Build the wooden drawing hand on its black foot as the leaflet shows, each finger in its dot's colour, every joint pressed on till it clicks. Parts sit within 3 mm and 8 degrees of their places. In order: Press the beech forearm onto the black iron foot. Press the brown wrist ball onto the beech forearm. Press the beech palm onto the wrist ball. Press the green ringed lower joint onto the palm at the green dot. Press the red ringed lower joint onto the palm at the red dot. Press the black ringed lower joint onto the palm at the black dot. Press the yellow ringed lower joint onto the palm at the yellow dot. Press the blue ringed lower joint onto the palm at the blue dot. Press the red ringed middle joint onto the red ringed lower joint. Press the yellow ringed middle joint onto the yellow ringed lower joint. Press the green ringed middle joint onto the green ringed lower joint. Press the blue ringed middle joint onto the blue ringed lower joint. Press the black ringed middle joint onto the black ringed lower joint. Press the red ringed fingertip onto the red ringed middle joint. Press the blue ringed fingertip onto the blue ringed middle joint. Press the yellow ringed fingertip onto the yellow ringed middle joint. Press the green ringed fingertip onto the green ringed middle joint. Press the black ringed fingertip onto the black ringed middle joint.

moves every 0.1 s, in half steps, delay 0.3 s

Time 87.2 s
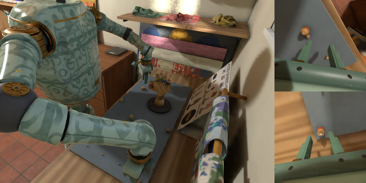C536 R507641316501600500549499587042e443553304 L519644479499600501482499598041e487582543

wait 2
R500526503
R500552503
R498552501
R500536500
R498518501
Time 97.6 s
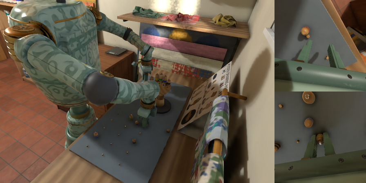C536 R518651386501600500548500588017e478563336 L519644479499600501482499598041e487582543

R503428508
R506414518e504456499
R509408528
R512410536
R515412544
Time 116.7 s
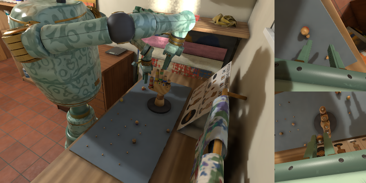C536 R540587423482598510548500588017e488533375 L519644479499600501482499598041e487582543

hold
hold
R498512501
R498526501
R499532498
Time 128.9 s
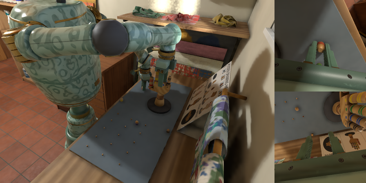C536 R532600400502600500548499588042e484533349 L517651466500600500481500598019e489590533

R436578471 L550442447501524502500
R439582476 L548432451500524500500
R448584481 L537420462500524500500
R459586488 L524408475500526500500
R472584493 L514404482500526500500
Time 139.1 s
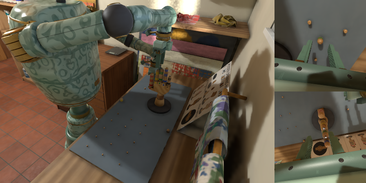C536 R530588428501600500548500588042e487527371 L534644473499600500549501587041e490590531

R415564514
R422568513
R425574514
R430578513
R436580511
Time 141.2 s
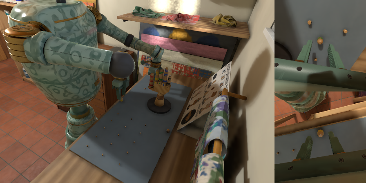C536 R483646435500600500548500588042e489561369 L534644473499600500549501587041e491590531

hold
hold
R499498498500500497460
hold
R500500500500500500500
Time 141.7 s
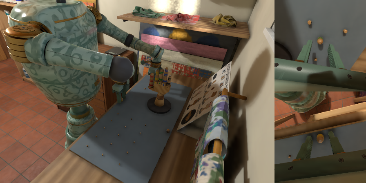C536 R483652435500600500548500588042e488566370 L534644473499600500549501587041e491590531

R500500500
R498496501
R498482501
R500466500
R504444499
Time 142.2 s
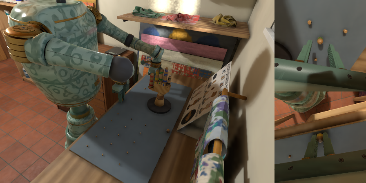C536 R483652435501600500548499588015e488566370 L534644473499600500549501587041e491590531

R509424498
R520410497
R533406498
R543406498e500444483
R552410496
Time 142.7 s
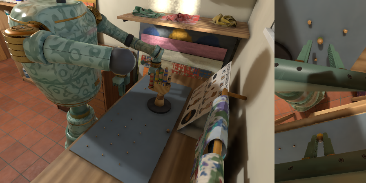C536 R485638435502600500548499588015e489557368 L534644473499600500549501587041e491590531

R560416493
R567420492
R571424494
R575428493
R580432493
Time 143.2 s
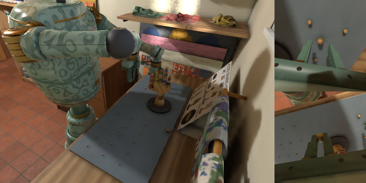C536 R499613434501600500548499588015e489541364 L534644473499600500549501587041e491590531

R581438491
R580444493
R575450493
R561464494
R544476495
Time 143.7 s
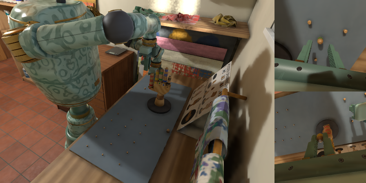C536 R520594432501600500548500588015e487530367 L534644473499600500549500587041e491590531

R522486496
hold
R500500500
hold
hold
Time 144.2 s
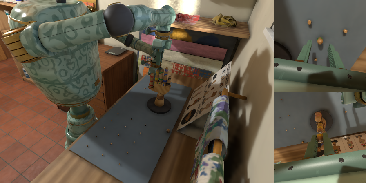C536 R532587431501600500548499588015e487527374 L534644473499600500549501587041e491590531

R499516498 L497520500502502499500
R499530498 L497540500e487524490
R502528499 L500542500500500500500e486526488
R500520500 L500532500
R498518501 L500518500
R497518500
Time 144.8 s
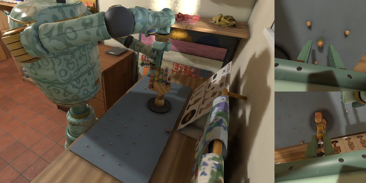C536 R532590431501600500548499588015e488529374 L533649473500600500549500587041e489593530

R499520498 L498500501
R499524498
hold
hold
hold
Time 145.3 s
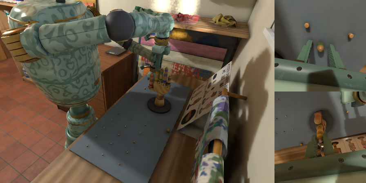C536 R532594431502600500548499588015e488531373 L533653473500600500549500587041e488595529

hold
L502500499
L503500498
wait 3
R499510498
R499504498500500503526 L501500502500500500460
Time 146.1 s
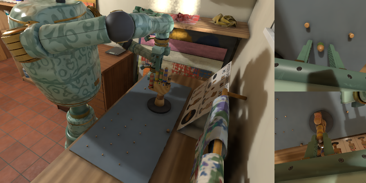C536 R532595431502600500548499588015e488532373 L534653473500600500549500587041e488595528

hold
L500498500
hold
R498494501 L497496500
R500480500 L499484498
R500464497 L500468500
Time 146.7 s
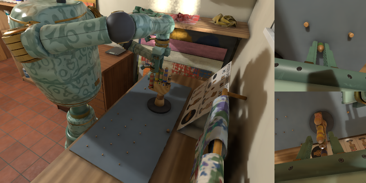C536 R532596431500600500548500588041e488532373 L534653473500600500549500587016e488595529

R502444489 L500446500
R505434474 L499426498
R511460442 L498412491
R518496411 L499406486
R521530402 L500406477
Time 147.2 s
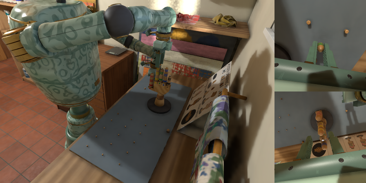C536 R533586429501600500548500588041e487528373 L534644473500600500549500587016e490592530

R519552406 L502404469
R516564415 L501408462
R515572421 L501412454e541446464
R515580426 L502416446e541446454
R514584432499500498500 L503420440e539442448
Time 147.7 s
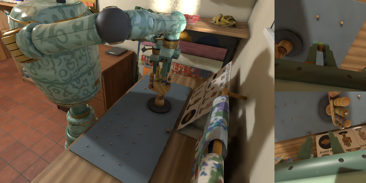C536 R538591406500600501548499588041e485528358 L534619467500600500549500587016e498578530

R511586439 L503426435e535442444
R511590442 L503430430e530444437
R509596446 L503434425e525448431
R507596452 L504440422e520450427
R506594461 L503452420e515458424
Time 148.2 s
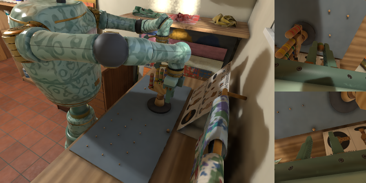C536 R542613388501600500548500588041e484540347 L535598451500600501549500587016e509563518

R506588471 L503462425e509466426
R504570485 L502484446e503488445
R502550493 L500504467
R500526500 L500510487
L500504497
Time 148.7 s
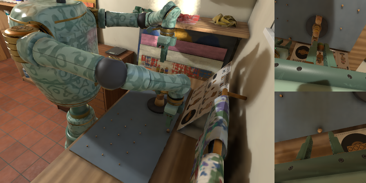C536 R544639376500600500548500588041e484556346 L537584431499600501549499587016e514550498

hold
L497498500500498500500
hold
L498500501500500500500
hold
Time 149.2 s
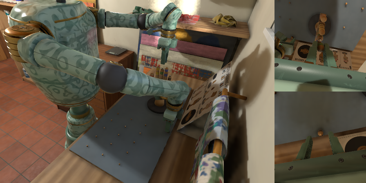C536 R545644376501600500548499588041e484561348 L537586428500600501549500587016e514551493

hold
hold
L497498500
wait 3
R500518500 L498516501
R500536500 L497532502
R500538500 L497532502
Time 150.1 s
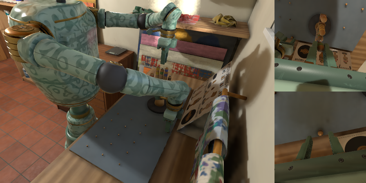C536 R545644376501600500548499588041e484561348 L537586428500600501549500587016e514551493

R500528500 L498522501
R498516501 L500516500
L497516500
L498518501
L498520501
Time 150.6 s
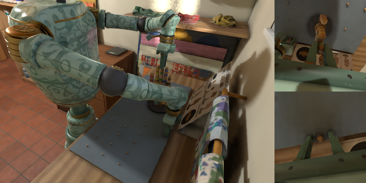C536 R545652376501600500548499588041e484566351 L536592428500600501549500587016e514555494

L501518502
L501514502
hold
L498512501
hold
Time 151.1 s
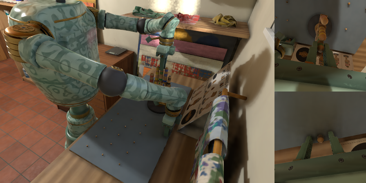C536 R545652376501600500548499588041e484567351 L536594428500600500549500587016e514557494

hold
R503498500
hold
R503500500
hold
R500500500
hold
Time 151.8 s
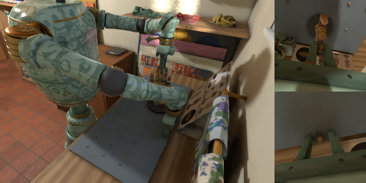C536 R545652376501600500548499588041e484567351 L536594428500600500549500587016e514557494

L498510501
L498504501e499510498
R500500500500500500460 L498502501501500502525
hold
hold
hold
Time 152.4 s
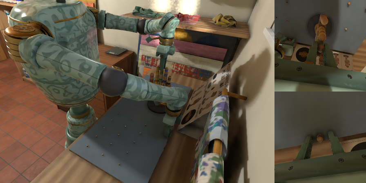C536 R545652376501600500548499588041e484567351 L536594428500600500549500587016e514558494

R498490501 L498490501
R500476500 L500474500
R500454503 L502452506
R498432507 L506434515
R499414516 L519436538
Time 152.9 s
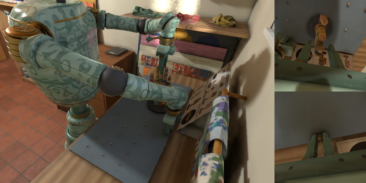C536 R545650376501600500548499588014e484565350 L536592428499600501548500587041e514556494

R501406524 L536458568
R502404536 L550482590498500501540
R502408546 L555502596498500501540
R502410556 L552514596500500500540
R503414560e510460533 L550520593502500499529
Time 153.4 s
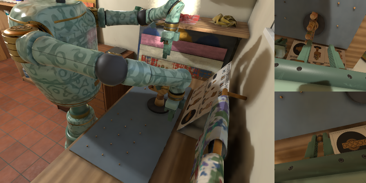C536 R545630380502600500548499588014e484554347 L542580439500600501549500587041e514547500

R502418566 L550526590
R505424569 L547532582
R505428574 L536536568
R503430578 L525536546
R503436578 L512528523
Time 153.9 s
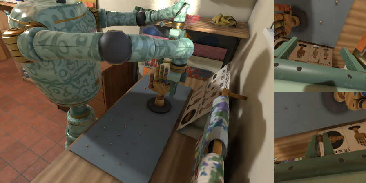C536 R546606396501600500548499588014e486541354 L557585464499600500549501587110e511551515

R503442578 L503512508
R503454568 L498502501
R501466552
R500480533
R501490514
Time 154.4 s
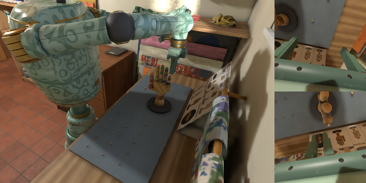C536 R547589417501600500548500588014e488532372 L561592473499600500549500587110e510557519

hold
R499500498
hold
hold
hold
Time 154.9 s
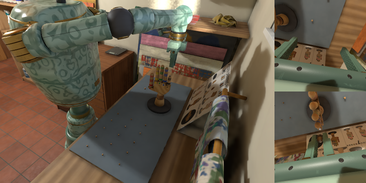C536 R547585423501600500548500588014e488531381 L561592473499600500549500587110e510557519

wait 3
R496518498
R496540498
R499548498
R498544501
R498534501
R497524500
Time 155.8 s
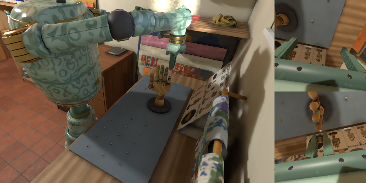C536 R547590423501600500548500588014e488533379 L561592473499600500549500587110e510557519

R499518498
R499516498
R497520500
R498526501
R500524500
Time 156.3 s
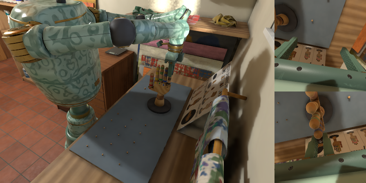C536 R547598423501600500548499588014e489537379 L561592473499600500549500587110e510557519

hold
hold
R499502498
R499488498
R502472499
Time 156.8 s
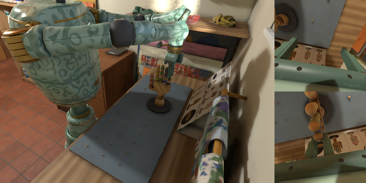C536 R547600423502600500548499588014e489538379 L561592473499600500549500587110e510557519

R499458498
R496456501
R498456501
R500462500 L500500500
R500470500
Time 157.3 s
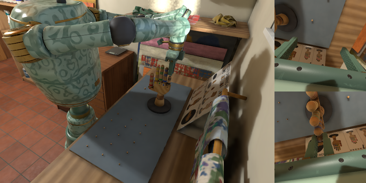C536 R547593422501600500548499588014e489534379 L561592473499600500549500587110e510557519

R498482501
hold
hold
hold
R496486498
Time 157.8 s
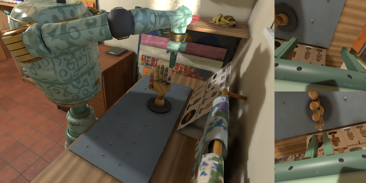C536 R547586423501600500548500588014e488531380 L561592473499600500549500587110e510557519

R488476494501500502500
R466490481504502505500
R440514467504504509500
R431534455507504512500
R433550448508506514500
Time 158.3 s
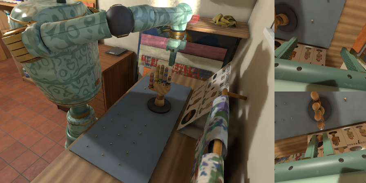C536 R545583422500600501548499588014e487529379 L561592473499600500549500587110e510557519

R441562445508506514500
R448568444508506514500
R459574443507506512500
R468578441507506512500
R478578444507504512500
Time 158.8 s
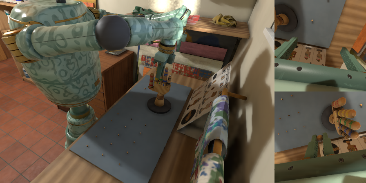C536 R529595409491599507553499585014e485531355 L561592473499600500549500587110e510557519

R486580445507504512500
R494584449508506511500
R501586452507506510500
R505586454507506510500
R507588460507506510500
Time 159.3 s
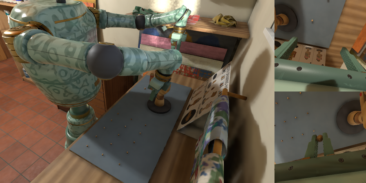C536 R523617393479597515557500582014e481545340 L561592473499600500549500587110e510557519

R509586468507504510500
R509580478506504508500
R506566488504504505500
R502548496502504503500
R500524500501502502500
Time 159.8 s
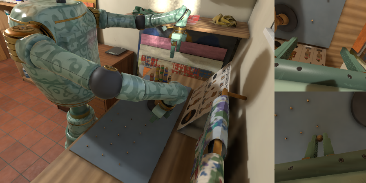C536 R525641382470593523561500579014e481561341 L561592473499600500549500587110e510557519

R500508500
hold
hold
hold
hold
